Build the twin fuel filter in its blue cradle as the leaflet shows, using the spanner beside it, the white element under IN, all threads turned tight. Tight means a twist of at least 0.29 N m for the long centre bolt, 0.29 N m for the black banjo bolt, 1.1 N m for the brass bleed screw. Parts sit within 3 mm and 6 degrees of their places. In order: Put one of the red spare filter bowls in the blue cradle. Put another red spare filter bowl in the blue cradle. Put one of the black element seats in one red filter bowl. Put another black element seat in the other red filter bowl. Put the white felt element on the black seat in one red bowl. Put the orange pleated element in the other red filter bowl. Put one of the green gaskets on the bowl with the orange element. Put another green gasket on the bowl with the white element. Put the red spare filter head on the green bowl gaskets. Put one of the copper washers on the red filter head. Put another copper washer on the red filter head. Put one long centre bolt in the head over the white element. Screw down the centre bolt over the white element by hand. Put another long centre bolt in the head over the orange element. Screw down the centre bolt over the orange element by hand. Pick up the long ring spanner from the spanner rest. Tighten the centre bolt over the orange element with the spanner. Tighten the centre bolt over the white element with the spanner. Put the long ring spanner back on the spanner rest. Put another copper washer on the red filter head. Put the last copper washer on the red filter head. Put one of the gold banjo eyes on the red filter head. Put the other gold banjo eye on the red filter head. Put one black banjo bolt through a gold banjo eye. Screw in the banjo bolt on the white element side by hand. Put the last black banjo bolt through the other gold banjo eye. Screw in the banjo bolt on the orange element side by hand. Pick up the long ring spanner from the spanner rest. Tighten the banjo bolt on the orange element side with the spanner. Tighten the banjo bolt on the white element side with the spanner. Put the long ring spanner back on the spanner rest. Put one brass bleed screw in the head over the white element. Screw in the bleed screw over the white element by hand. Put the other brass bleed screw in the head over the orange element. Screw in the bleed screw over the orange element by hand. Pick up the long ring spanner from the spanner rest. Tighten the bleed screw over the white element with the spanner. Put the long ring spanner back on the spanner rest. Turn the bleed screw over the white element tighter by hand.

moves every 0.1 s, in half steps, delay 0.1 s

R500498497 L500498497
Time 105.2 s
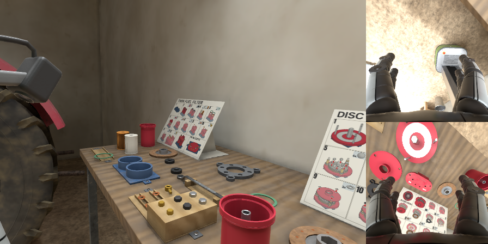C508 R584509286500600500408500540126t518426647i518574647m482574647r482426647e577462210 L466531264500600500592500460126t518574647i518426647m482426647r482574647e478495192

B500501500
B501503499
B502507498
B504511497
B505514496
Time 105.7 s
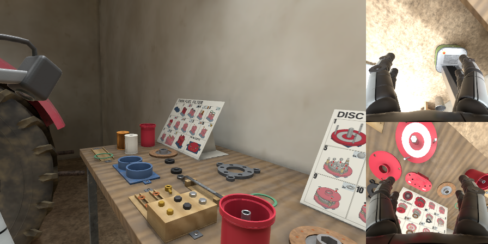C508 R583509287500600500408500540126t518426647i518574647m482574647r482426647e575462212 L465530266500600500592500460126t518574647i518426647m482426647r482574647e476495194

B506517494
B507521493
B508525493
B510528492
B511530491
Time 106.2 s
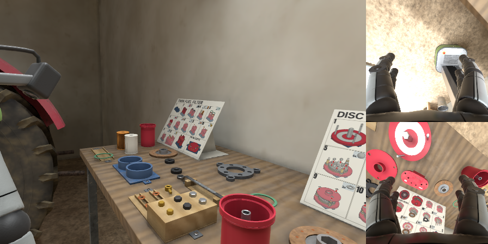C508 R577509294500600500409500543126t518426647i518574647m482574647r482426647e568462219 L459531275500600500590500457126t518574647i518426647m482426647r482574647e468495204

B512533490
B512537489
B514540487
B515543487
B516545486
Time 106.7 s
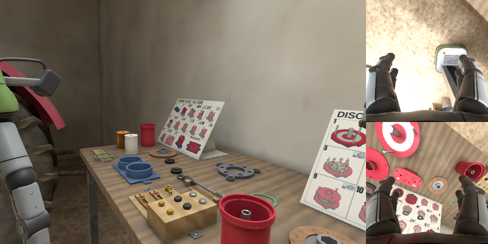C508 R569508305500600500411500546126t518426647i518574647m482574647r482426647e556462231 L450530292500600500589500454126t518574647i518426647m482426647r482574647e456495220

R499500498 B516548486
B517550485
B518553484
B520555483
B520557482
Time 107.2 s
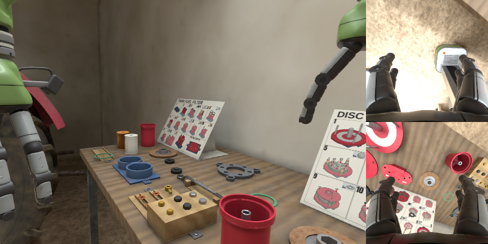C508 R557509322500600500414500551126t518426647i518574647m482574647r482426647e540462248 L438531315500600500586500449126t518574647i518426647m482426647r482574647e440495243

B521558482
B521560482
B522562481
B522563481
B523564481
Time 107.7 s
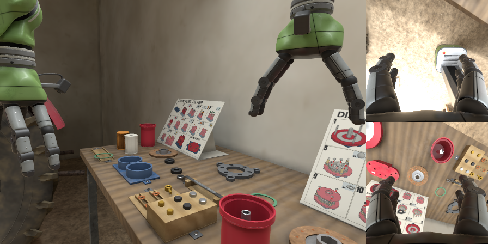C508 R545509342500600500418500557126t518426647i518574647m482574647r482426647e523462270 L425531344500600500582500443126t518574647i518426647m482426647r482574647e422495271

B523565480
B524566479
B524567479
B524567480
B524567480
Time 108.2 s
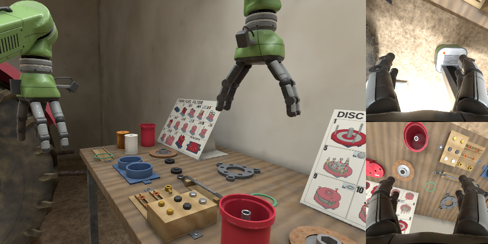C508 R533509366500600500422500563126t518426647i518574647m482574647r482426647e506462295 L414531376500600500578500437126t518574647i518426647m482426647r482574647e406495304

B524567480
B524568479
B524568479
B524567479
B523566480
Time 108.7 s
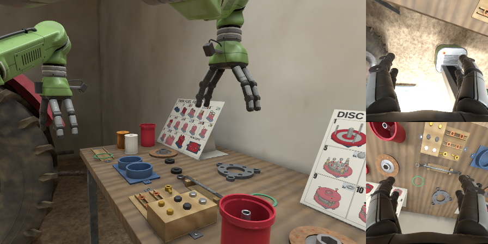C508 R523509390500600500427500569126t518426647i518574647m482574647r482426647e491462321 L405531410500600500573500431126t518574647i518426647m482426647r482574647e391495338

B523565480
B523564481
B522563481
B521562481
B521560481
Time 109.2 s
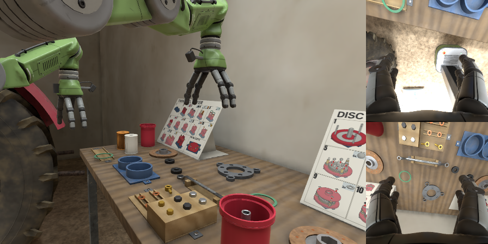C508 R515509414500600500432500574126t518426647i518574647m482574647r482426647e478462347 L399531442500600500568500426126t518574647i518426647m482426647r482574647e380495371

B521558482
B520557483
B520555483
B519552484
B518550485
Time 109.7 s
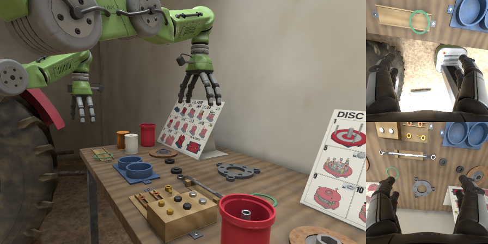C508 R509509437500600500438500578126t518426647i518574647m482574647r482426647e469462371 L395531473500600500562500422126t518574647i518426647m482426647r482574647e372495401

B516548486
B515546486
B515543487
B514540488
B513536489
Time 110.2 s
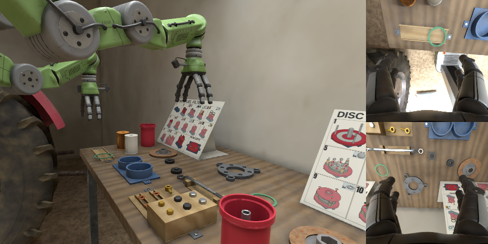C508 R506509452500600500441500581126t518426647i518574647m482574647r482426647e462462390 L394531493500600500559500419126t518574647i518426647m482426647r482574647e367494425

B511533489
B511531490
B509528492
B508524493
B507520494
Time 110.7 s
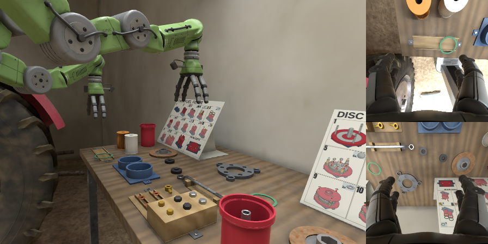C508 R504509464500600500444500583126t518426647i518574647m482574647r482426647e458462403 L393531508500600500556500417126t518574647i518426647m482426647r482574647e365495441

B506518495
B505514496
B504510496
B503507498
hold
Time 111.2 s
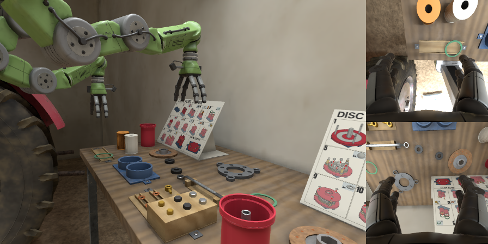C508 R504509469500600500445500584126t518426647i518574647m482574647r482426647e457462409 L394531515500600500555500416126t518574647i518426647m482426647r482574647e364494448

hold
hold
hold
hold
hold
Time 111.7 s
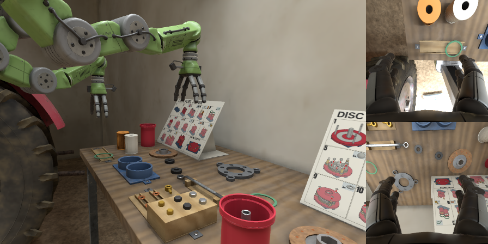C508 R504509469500600500445500584126t518426647i518574647m482574647r482426647e456462409 L393531515500600500555500416126t518574647i518426647m482426647r482574647e364495449

L529504518t500499500i500501500m500501500r500499500
L559508539t500496501i500506502m500506502r500494502
L573510551t500485504i500523506m500523506r500477506
L574510549t500496500i500504500m500504500r500496500
L573510548t500498499i500500498m500500498r500500498
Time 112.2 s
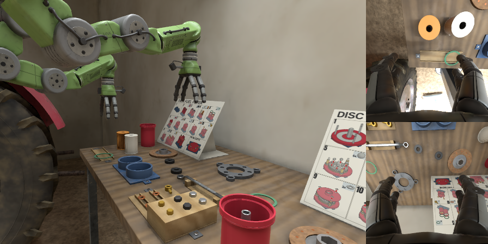C508 R504509469500600500445500584126t518426647i518574647m482574647r482426647e456462409 L407533524499600499555500416108t518564649i518440650m482440650r482560651e372494461

L572508546i500494496m500494496r500506496e547490557
L572508546t500499499i500499498m500499498r500501498e546484555
L573508548t500496499i500503499m500503499r500497499
L571510549t500496500i500503501m500503501r500497501
L573510548503502498500t500489501i500514502m500514502r500486502
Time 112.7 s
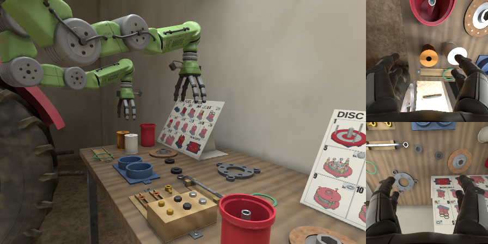C508 R504509469500600500445500584126t518426647i518574647m482574647r482426647e456462409 L426536538499600499555500416111t518563647i518437647m482437647r482563647e384490475

L573510548t500499500i500502500m500502500r500498500
L573508548t500498500i500502499m500502499r500498499
L573508548t500501499i500500498m500500498r500500498
L567508543t500498499
L542502526t500498500i500503500m500503500r500498500
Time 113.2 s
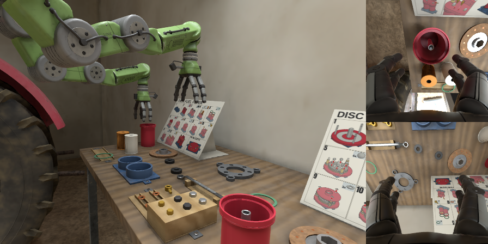C508 R504509469500600500445500584126t518426647i518574647m482574647r482426647e456462409 L445540551499600499554499416100t518559647i518443647m482443647r482557647e399481490

Lt500492501i500512501m500512501r500488501
Lt500499500i500499500m500499500r500501500
L498496497i500498500m500498500r500502500
hold
hold
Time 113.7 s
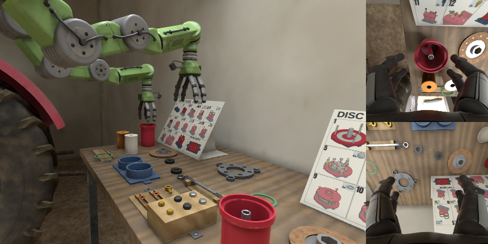C508 R504509469500600500445500584126t518426647i518574647m482574647r482426647e456462409 L447540552500600500554500416097t518557647i518444647m482444647r482556647e400481491

hold
hold
L498496494
hold
hold
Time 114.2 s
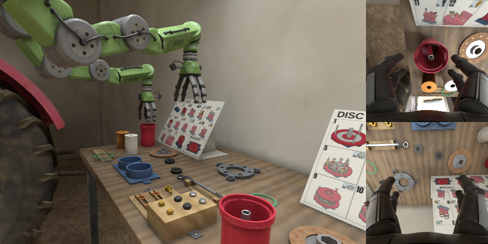C508 R504509469500600500445500584126t518426647i518574647m482574647r482426647e456462409 L447540552500600500554500416098t518557646i518444647m482444647r482557647e400481490

L499498496
hold
hold
L506514488
L511532482
L508544484
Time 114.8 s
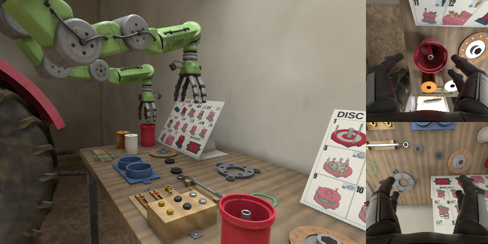C508 R504509469500600500445500584126t518426647i518574647m482574647r482426647e456462409 L448542551500600500554500416098t518557646i518444647m482444647r482557647e400482489

L504544492
L502544496
L500536497
Re504496502 L498520497e502516503
hold
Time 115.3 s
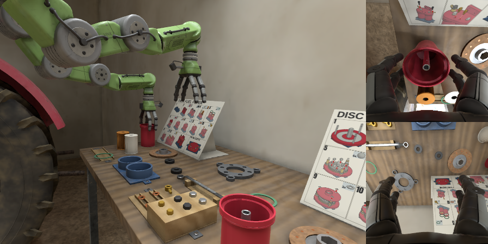C508 R504509469500600500445500584126t518426647i518574647m482574647r482426647e456462409 L449553550500600500554500416098t518557646i518444647m482444647r482557647e400487489

hold
Lt500496500i500502500m500502500r500498500
Lt500494500i500504500m500504500r500496500
Lt500494500
Li500504500m500504500r500496500
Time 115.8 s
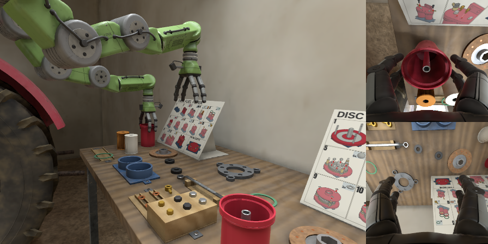C508 R504509469500600500445500584126t518426647i518574647m482574647r482426647e456462409 L449554550500600500554500416090t518552646i518447647m482447647r482554647e400487489

Li500504500m500504500r500496500
Lt500499500i500504500m500504500r500496500
Lt500498500i500504500m500504500r500496500
Lt500497500i500505500m500505500r500495500
Lt500497500i500505500m500505500
Lt500497500i500505500m500505500r500495500
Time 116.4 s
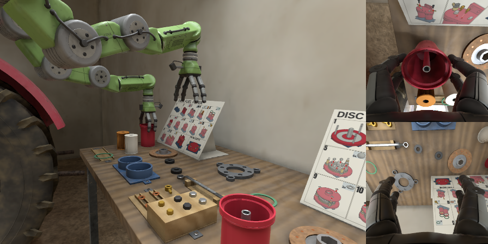C508 R504509469500600500445500584126t518426647i518574647m482574647r482426647e456462409 L449554550500600500554500416079t518548646i518454647m482454647r482547647e400487489

Lt500497500i500505500m500505500r500495500
Lt500497500i500505500m500505500r500495500
Lt500497500i500505500m500505500r500495500
Lt500496500i500500499m500499500r500495500
Lt500495500i500507499m500507499r500493499
Lt500483498i500526495m500526495r500475495
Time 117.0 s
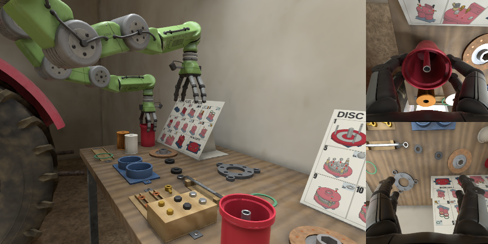C508 R504509469500600500445500584126t518426647i518574647m482574647r482426647e456462409 L449554550500600500554500416072t518544646i518457646m482457647r482542647e400487489

Lt500472494i500543488m500543487r500460488
Lt500469492i500547484m500548484r500455484
L499494496t500470493
L499482496t500472494i500547484r500456485
L500466497
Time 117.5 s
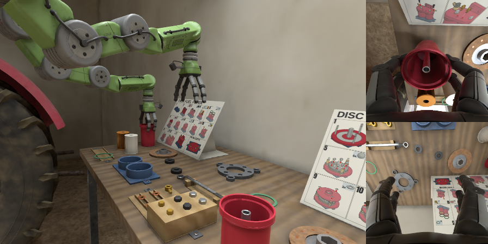C508 R504509469500600500445500584126t518426647i518574647m482574647r482426647e456462409 L449554550500600500554500416065t519540645i518459646m482459646r482539646e400487489

L499448498
L499440496
L499458496
L499482496
L498494497
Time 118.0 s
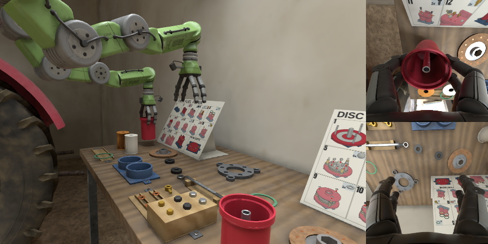C508 R504509469500600500445500584126t518426647i518574647m482574647r482426647e456462409 L449544550500600500554500416065t519540645i518459646m482459646r482539646e400483489

hold
hold
R498488494e502492503 L499486496e504488505
R498472494e502478503 L499470496e504478505
R498464494e504470505 L499458496e504470505
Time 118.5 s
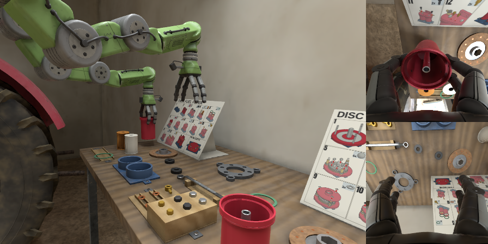C508 R504507469500600500445500584126t518426647i518574647m482574647r482426647e456460409 L449542550500600500554500416064t519540645i518459646m482459646r482539646e400482489

R498466494e504470505 L496462495e504468505
R499470496e504470505 L496466495e504468505
R499470496e504470505 L499468496e504468505
R498472497e502472503 L500468497e504468505
R498472497e502472503 L499470496e504470505
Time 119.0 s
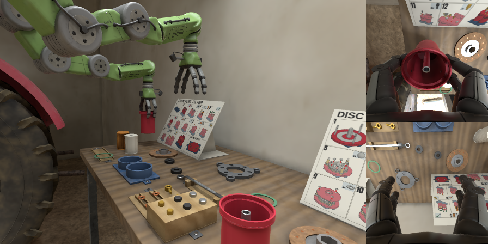C508 R504499469500600500445500584126t518426647i518574647m482574647r482426647e456452409 L449534550500600500554500416064t519540645i518459646m482459646r482539646e400474489

R498472494e502472503 L499468496e502470503
R498470494e502472503 L499466496e502470503
R498472494e504474505 L499468496e504470505
R499474496e504476505 L496472495e502472503
R499474496e504476505 L498472497e502472503
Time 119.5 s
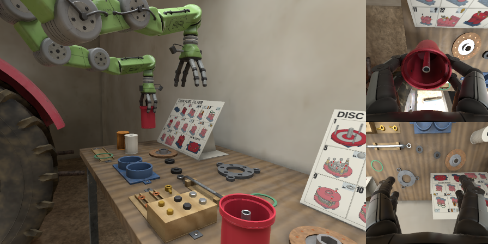C508 R504492469500600500445500584126t518426647i518574647m482574647r482426647e456445409 L449527550500600500554500416064t519540645i518459646m482459646r482539646e400467489

R499476496e502476503 L498472497e504472505
Re501482502 L499482496e504476505
hold
R496498495e502498503 Le502494503
hold
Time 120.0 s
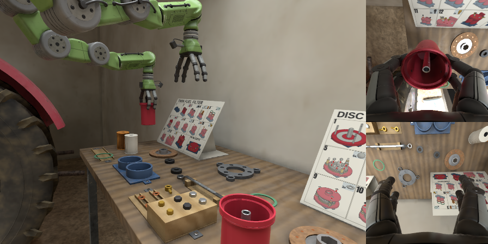C508 R504489469500600500445500584126t518426647i518574647m482574647r482426647e456442409 L449524550500600500554500416064t519540645i518459646m482459646r482539646e400463489

Lt499472494i501547484m501547484r501456486
R499500488 L499494488
R505512456500504500500e500532477 L503498450i501547484m501547484r501456486
R510526420500508500500 L506504408i501547484m501546484r501456486
R512532399500510500500 L509508381i501547484m501546484r501456486
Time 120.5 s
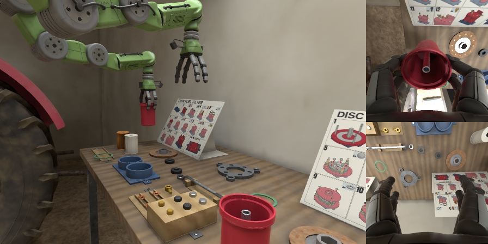C508 R505492462500600500447500585126t518426647i518574647m482574647r482426647e455447404 L450525541500600500554500416064t519540646i518459646m482459646r482539646e398467482

R514532395500510500500 L509506378i501547484m501547484r501456486
R513532398500510500500 L509506381498500501500i501547484m501547484r501456486
R514534402498510501500 L509508386i501547484m501547484r501456486
R514534405498510501500e489524446 L511512387i501547484m501546484r501456486e483524440
R515534406498512501500e489524448 L511512387i501547484m501546484r501456486
